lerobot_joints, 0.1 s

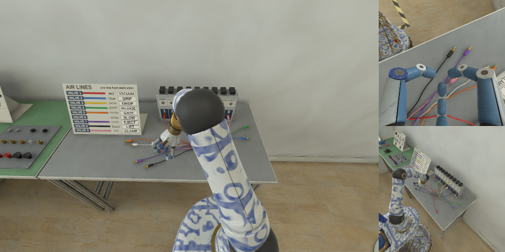R joints -39 35 -21 106 50 56 -48, 424 280 946, -21 42 -88, 83 55 6, 27, tips 0 -21 132, 18 11 133, -19 11 132. Torso joints 572. Base. Head 0 48. Camera 19 151 1595, 67 0 -74, 0 -100 0
{"j1.pos": -39.2, "j2.pos": 35.4, "j3.pos": -20.9, "j4.pos": 106.3, "j5.pos": 50.4, "j6.pos": 55.8, "j7.pos": -48.3, "grip.pos": 19, "thumb_x.pos": 0.0, "thumb_y.pos": -21.2, "thumb_z.pos": 132.2, "index_x.pos": 18.2, "index_y.pos": 10.8, "index_z.pos": 132.6, "middle_x.pos": -18.5, "middle_y.pos": 10.8, "middle_z.pos": 132.4, "t1.pos": 572.2, "forward.pos": 0.0, "left.pos": 0.0, "turn_left.pos": 0.0, "pan.pos": 0.0, "tilt.pos": 47.9}

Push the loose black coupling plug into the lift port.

{"j1.pos": -35.6, "j2.pos": 37.6, "j3.pos": -15.5, "j4.pos": 105.5, "j5.pos": 53.6, "j6.pos": 54.1, "j7.pos": -63.9, "grip.pos": 19, "thumb_x.pos": 0.0, "thumb_y.pos": -21.1, "thumb_z.pos": 132.1, "index_x.pos": 18.4, "index_y.pos": 11.0, "index_z.pos": 132.8, "middle_x.pos": -18.0, "middle_y.pos": 10.1, "middle_z.pos": 132.3, "t1.pos": 572.3, "forward.pos": 0.2, "left.pos": 0.0, "turn_left.pos": 0.0, "pan.pos": 0.0, "tilt.pos": 47.9}
